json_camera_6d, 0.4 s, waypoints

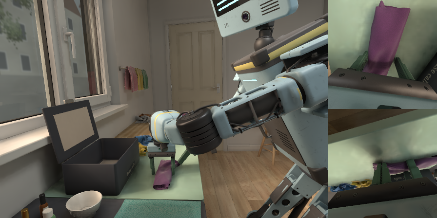R 78 237 896, -57 80 19, -12 15 -98, 2. L -3 263 824, 6 99 13, -99 4 11, 74. Base. Camera 389, -5 -99 -14
{"right": {"position": [0.078, 0.237, 0.896], "rotation": [0.814, 0.580, -0.012, -0.119, 0.146, -0.982], "gripper": 0.002}, "left": {"position": [-0.003, 0.263, 0.824], "rotation": [-0.101, 0.140, -0.985, -0.993, 0.044, 0.109], "gripper": 0.074}, "base": [0.000, 0.000, 0.000]}

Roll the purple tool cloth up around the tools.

{"right": {"position": [0.085, 0.238, 0.896], "rotation": [0.814, 0.581, -0.012, -0.119, 0.147, -0.982], "gripper": 0.005}, "left": {"position": [0.002, 0.262, 0.823], "rotation": [-0.110, 0.141, -0.984, -0.992, 0.043, 0.117], "gripper": 0.066}, "base": [0.000, 0.000, 0.000]}
